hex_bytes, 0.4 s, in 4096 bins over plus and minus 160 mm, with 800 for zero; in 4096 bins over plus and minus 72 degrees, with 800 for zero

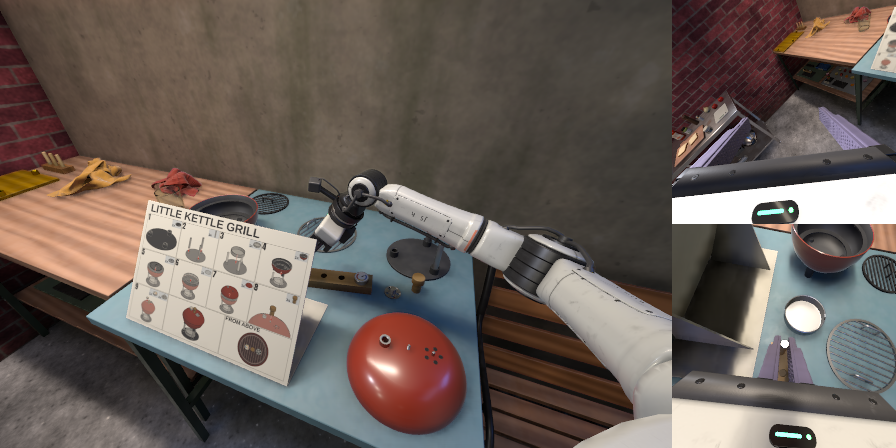R -79 438 512, -54 82 20, 34 0 94, 13. L -523 90 -222, -66 50 57, 75 37 55, 128. Base. Head -27 34. Camera 526, 0 56 83, 100 0 0

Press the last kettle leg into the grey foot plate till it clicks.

8988266B47F980180BFF8800800800800800800000800800800800800
